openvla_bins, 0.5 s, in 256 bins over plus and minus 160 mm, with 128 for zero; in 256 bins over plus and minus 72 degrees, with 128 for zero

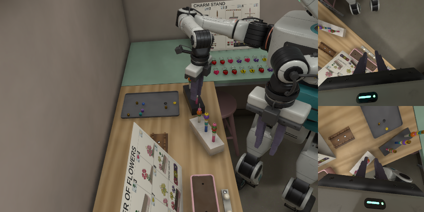R 154 -47 1074, 2 72 70, 58 -58 58, 26. L 291 109 698, 9 75 66, 75 38 -54, 30. Base. Camera 864, -9 -75 -66

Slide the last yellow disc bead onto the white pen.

95 127 212 123 108 105 52 128 128 128 128 128 128 60 128 128 128
